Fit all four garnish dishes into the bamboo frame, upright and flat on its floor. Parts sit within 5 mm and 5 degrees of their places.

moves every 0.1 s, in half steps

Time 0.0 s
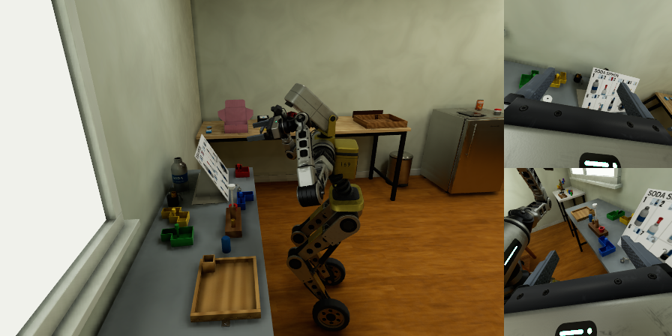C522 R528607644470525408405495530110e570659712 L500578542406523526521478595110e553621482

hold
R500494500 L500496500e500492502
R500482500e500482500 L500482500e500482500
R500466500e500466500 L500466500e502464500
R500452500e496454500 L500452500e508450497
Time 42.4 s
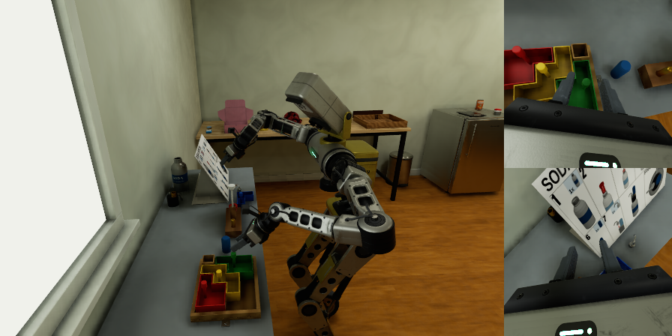C522 R469626577444574538557500582040e518583626 L484653456431570517528504596058e578607400

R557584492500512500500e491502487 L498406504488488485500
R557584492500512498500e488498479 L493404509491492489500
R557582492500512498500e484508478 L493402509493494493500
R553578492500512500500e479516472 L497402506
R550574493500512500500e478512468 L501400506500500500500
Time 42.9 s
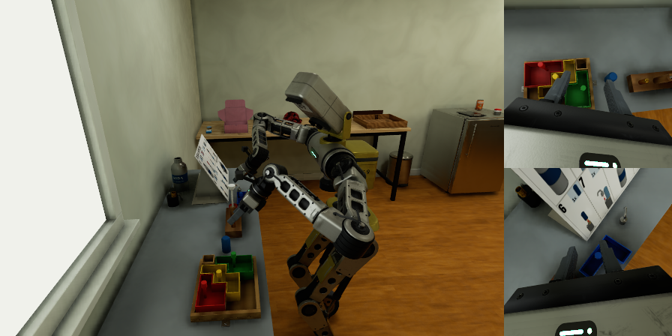C522 R484648575449574544565500576040e515585621 L483626458435576510523508597060e565613403

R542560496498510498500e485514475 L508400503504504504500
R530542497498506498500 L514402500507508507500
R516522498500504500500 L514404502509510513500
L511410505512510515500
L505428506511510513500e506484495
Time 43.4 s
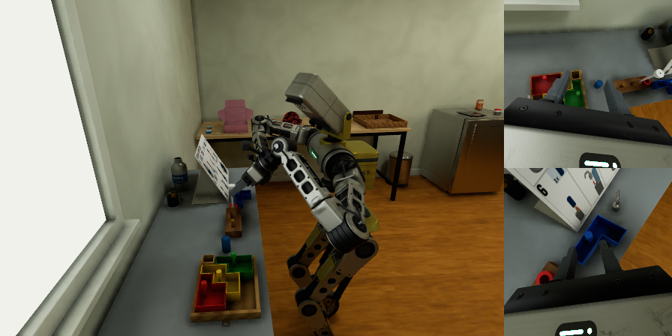C522 R489656575451574546569500573040e512588616 L486601459430568521530502595060e561608404

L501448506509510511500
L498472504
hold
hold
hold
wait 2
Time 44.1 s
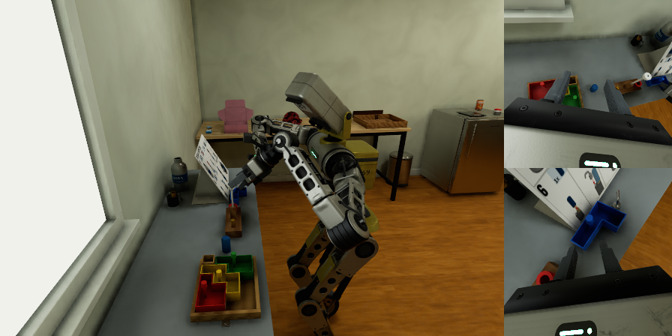C522 R489656575451574546569500573040e512588616 L486596459428565525533501594060e561607404

R486504518
R472508535
R458516555
R451526564
R454542557
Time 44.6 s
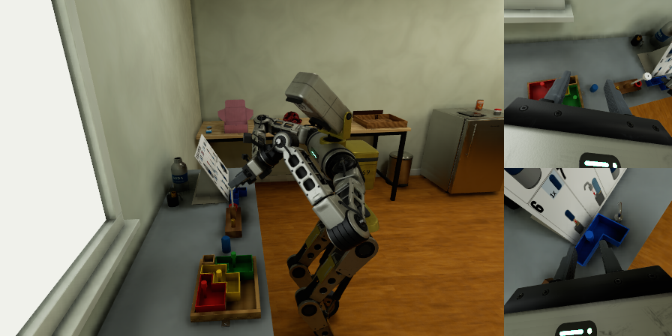C522 R481659585451574546569500573040e516590625 L486596459428565525533501594060e561607404

R462552542
R475546525
R485534514
R494518505
hold
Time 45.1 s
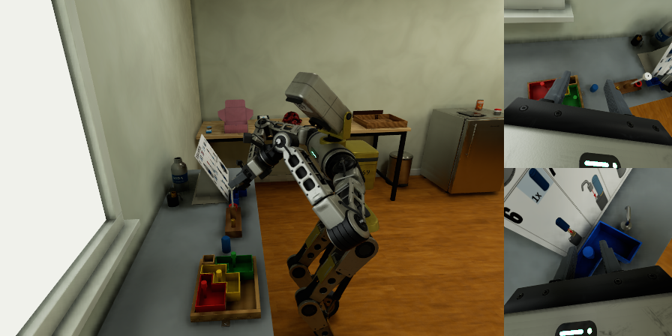C522 R474669592451574546569500573040e518595628 L486596459428565525533501594060e561607404

hold
R502500500500500498460
hold
hold
hold
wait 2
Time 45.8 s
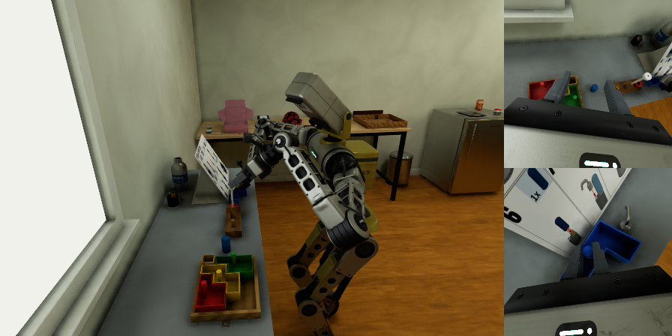C522 R475669592452574546569499573017e518595628 L486596459428565525533501594060e561607404

R500476500e505482506
R500452500500498500500e509468507
R500428498500494500500e518460516
R498418498500490500500e524458522
R498418496500480502500e533458531
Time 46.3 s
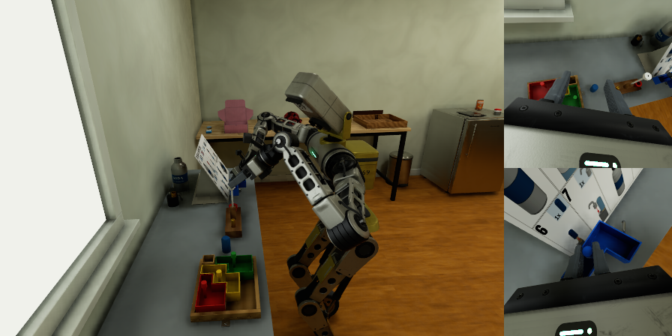C522 R474654592449575543564500577017e521587631 L486596459428565525533501594060e561607404

R499424494500468502500
R501428492500464500500
R501430490500464500500
R501430490500464500500
R503428490500464500500
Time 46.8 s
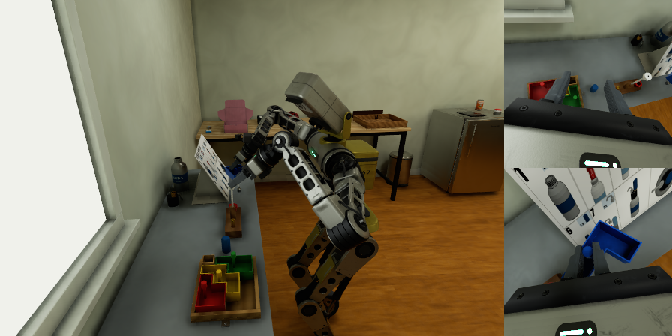C522 R475634589438574524536500593017e533580641 L486596459428565525533501594060e561607404

R503428490500464500500e550484531
R503430490500464500500e547486527
R505428489500464500500
R505428489500464500500
R505428487500464500500
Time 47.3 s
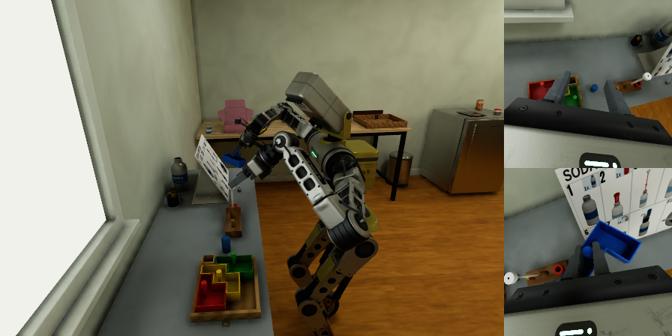C522 R476615586433575502503500600017e545578649 L486596459428565525533501594060e561607404

R505430487500464500500
R507430487500464500500
R507430489500464502500
R507430489500466502500
R507436491502468500500e512488501
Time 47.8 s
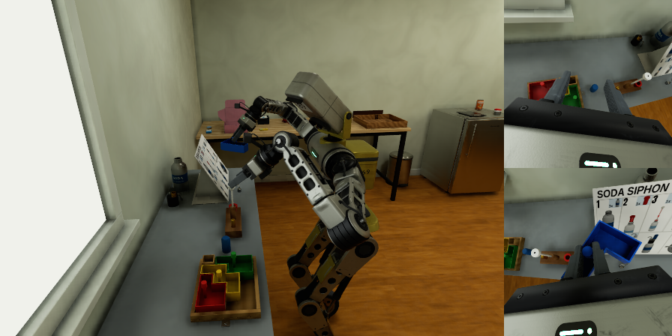C522 R478597583436574480471500596017e551578651 L486596459428565525533501594060e561607404

R505448491502474500500e508486499
R503464494500480500500
R502482498
hold
R500498500
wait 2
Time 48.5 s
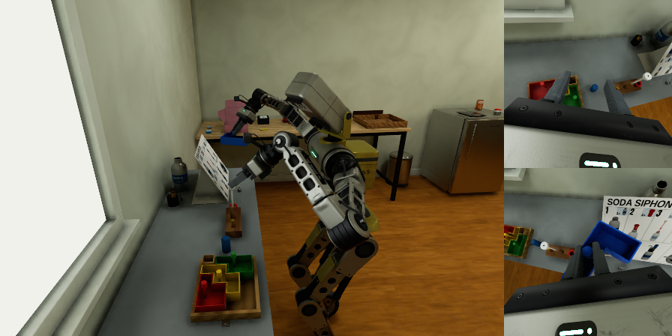C522 R479590582439575473460500592017e552576651 L486596459428565525533501594060e561607404

B500500505
B500500512
B500500521
R500500498 B500500530
L502500498 B500500539
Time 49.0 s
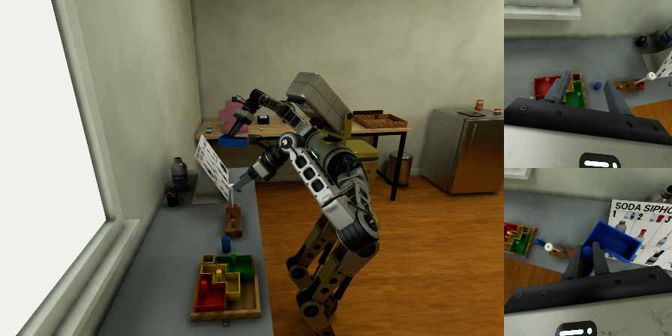C522 R476590576441574470455500589017e545576648 L490596453427565521528501596060e569607402

R500500498 B500500546
B500500553
B500500560
R500500498500498500500 B500500566
B500500571
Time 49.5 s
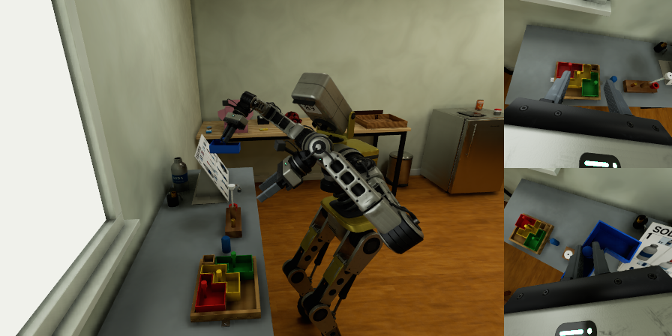C522 R469590550448575458437500578017e522576636 L509596434424565505508501600060e596607400

L502500500 B500500576
B500500579
B500500581
B500500583
B500500584
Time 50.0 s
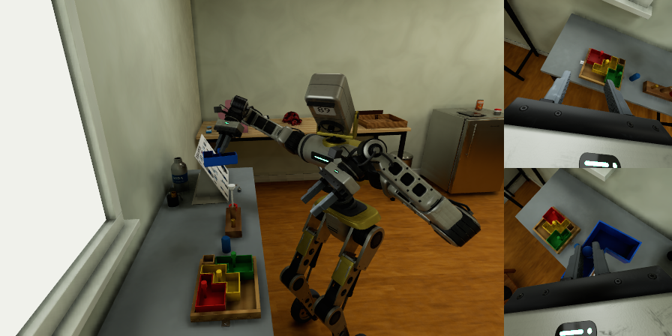C522 R469590513463575445417500556017e494576610 L541596413426565483478501598060e634607406

L500500498500498502500 B500500583
B500500582
L500500500500500500500 B500500580
B500500576
B500500572
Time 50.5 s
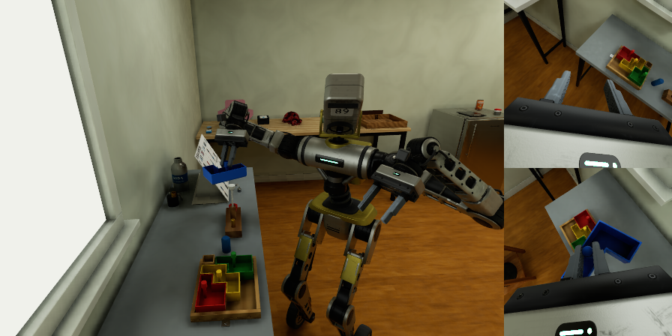C522 R480590476481575436404500528017e475576577 L578596403434565461450501586060e670607424

B500500567
B500500561
B500500555
B500500548
L498500500 B500500540
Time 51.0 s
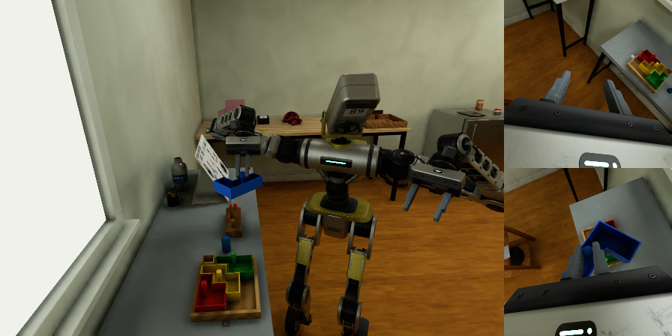C522 R494590453496575434400500507017e468576550 L607596403444565448432501573060e692607444

R498498502 B500500532
B500500523
B500500515
R498500502 L498500500
hold
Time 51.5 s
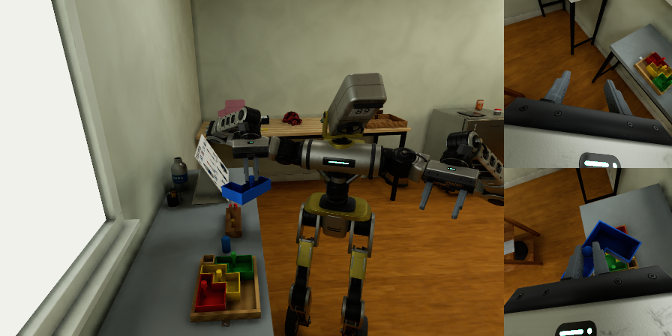C522 R500590446501575433400500499017e466576540 L616596404449565444426501568060e698607451

hold
hold
L500500500
hold
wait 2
R494518497500492500500
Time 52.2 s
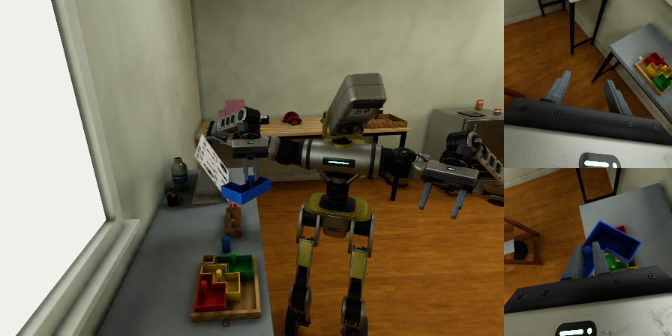C522 R500590446501574433400500498017e466576541 L616596404448565444427501568060e697607451

R487540491500484500500
R477564488500474500500
R474578487500468500500
R472586485500466500500
R470586485500466500500
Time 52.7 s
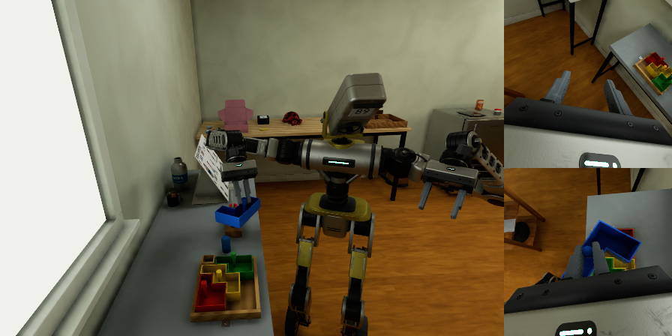C522 R494610442519575436404500472017e464586544 L616596404448565444427501568060e697607451

R468586485498464502500
R470588485498464502500
R470588485500464500500
R470586485500464500500e497512476
R470582487498466502500e498508466
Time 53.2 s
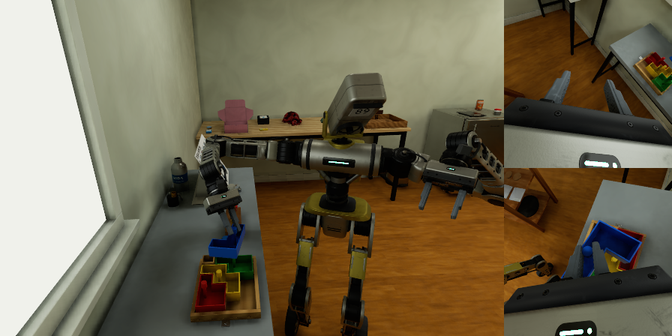C522 R486633438539574445418500443017e463592541 L616596404449565444427501568060e697607451

R473576489498468502500
R479562490500474502500
R485546494500480502500
R492522497
hold
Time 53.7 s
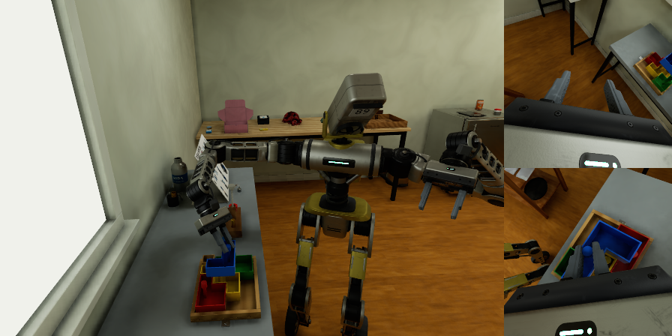C522 R481645436547575453429499429017e463595534 L616596404449565444427501568060e697607451

hold
hold
R518504482500498500500
R538510464
R559520445
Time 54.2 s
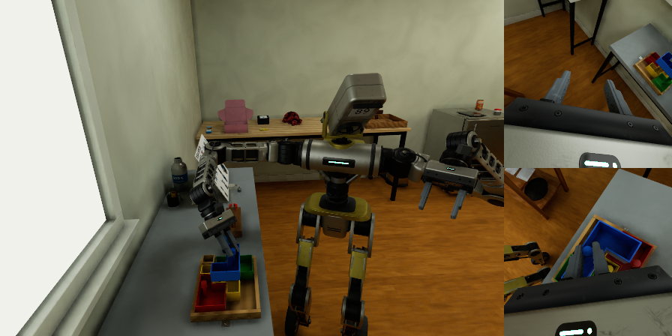C522 R487647431547575453430499429017e463595530 L616596404449565444427501568060e697607451

R564528439
R551540450
R531546469
R513546487
R504542498
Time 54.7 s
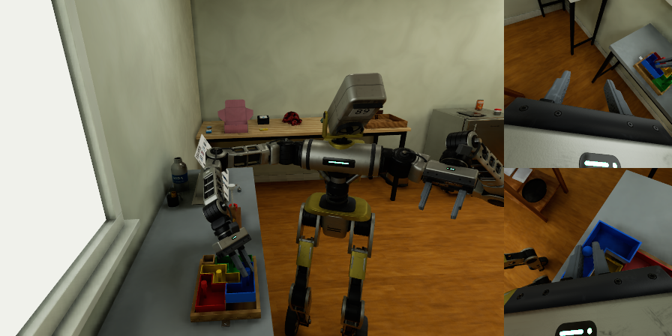C522 R497658422547575453430499429017e466598517 L616596404449565444427501568060e697607451

R500540502e501512494
R498538500e502508496
R500534500
R500530500
R500516500
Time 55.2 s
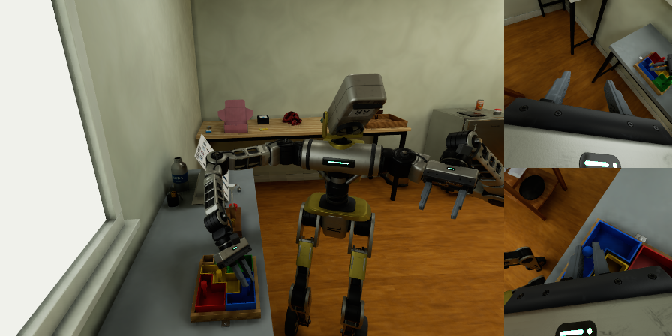C522 R496667422547575453430499429017e466602516 L616596404449565444427501568060e697607451

hold
hold
hold
R498500500500500500511
hold
hold
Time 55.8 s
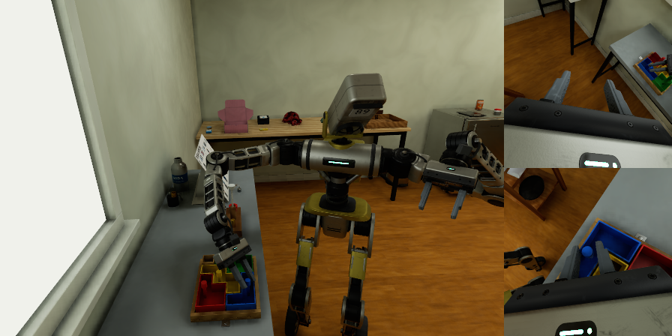C522 R496667422547575453430499429028e466602516 L616596404448565444427501568060e697607451

hold
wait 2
R495480507
R486456516
R476432523
R471424531500500500532
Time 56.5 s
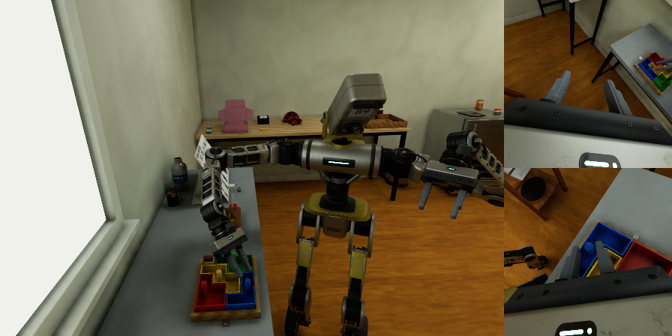C522 R493657426547575453430499429030e465599520 L616596404448565444427501568060e697607451

R466422536
R464426536
R469440529
R478458522
R489478511
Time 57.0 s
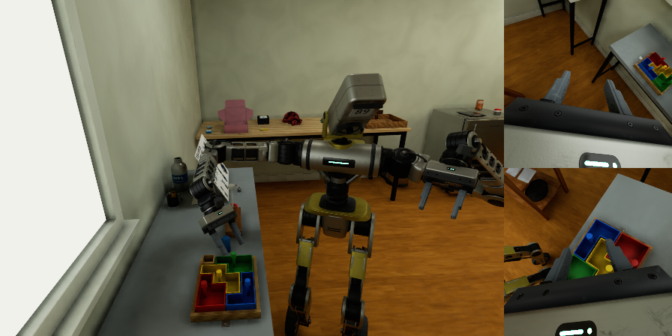C522 R485641433547575453430499429060e463595531 L616596404448565444427501568060e697607451

hold
hold
hold
hold
hold
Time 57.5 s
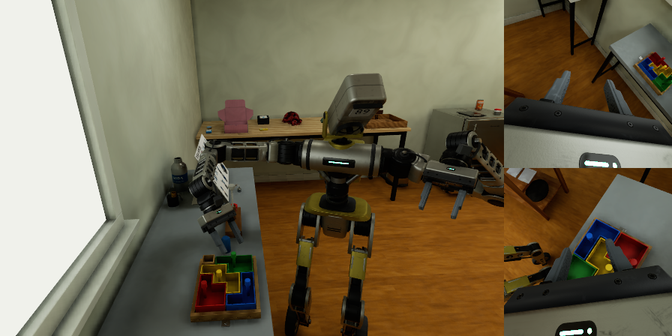C522 R485641433547575453430499429060e463594531 L616596404449565444427501568060e697607451

hold
hold
hold
hold
hold
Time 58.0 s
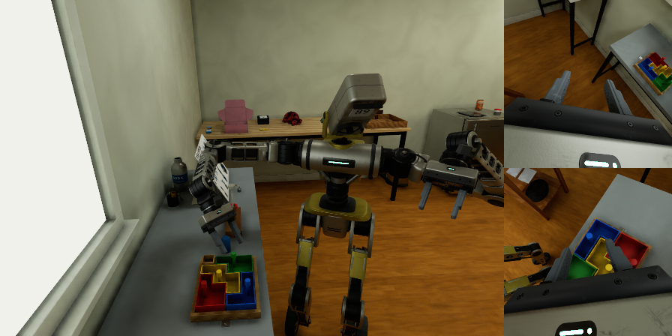C522 R485641433547575453430499429060e463594531 L616596404449565444427501568060e697607451

done
